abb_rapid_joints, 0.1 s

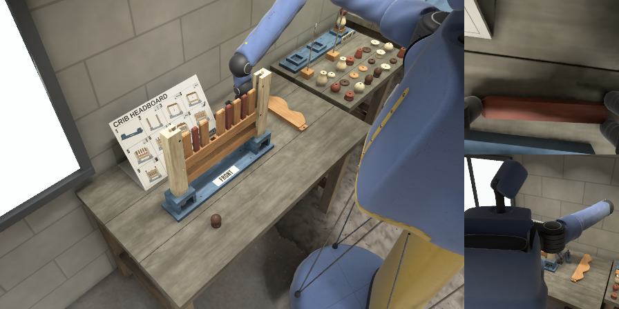R joints 91 42 -125 108 -57 -10 -98, 666 -252 722, 0 0 -100, -31 -95 0, 121, tips 0 -71 177, 15 72 179, -15 72 178. Torso joints 728. Base. Camera 260 860 1889, 25 -63 -74, -92 -38 1
MoveAbsJ [90.8,41.6,-124.6,108.4,-56.8,-10.3,-98.2], vmax, fine, tool0;
g_MoveTo 120.8;
Set_thumb [0.0,-70.9,177.2];
Set_index [15.2,72.5,178.8];
Set_middle [-15.2,72.3,178.5];
Set_torso [727.7];
Set_base [0.0,0.0,0.0];

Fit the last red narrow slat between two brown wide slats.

MoveAbsJ [89.9,41.7,-123.3,107.2,-57.0,-10.1,-104.9], vmax, fine, tool0;
g_MoveTo 105.5;
Set_thumb [0.0,-66.0,178.1];
Set_index [15.2,66.4,178.9];
Set_middle [-15.2,66.5,178.8];
Set_base [0.1,0.0,0.0];
